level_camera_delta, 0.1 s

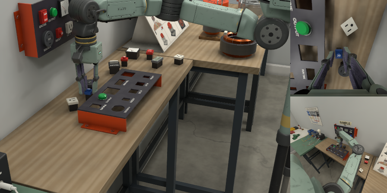R -177 533 1131, 0 100 0, -97 0 25, 25. Camera 578, 0 45 89, 100 0 0

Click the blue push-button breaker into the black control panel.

R500501500500500500483
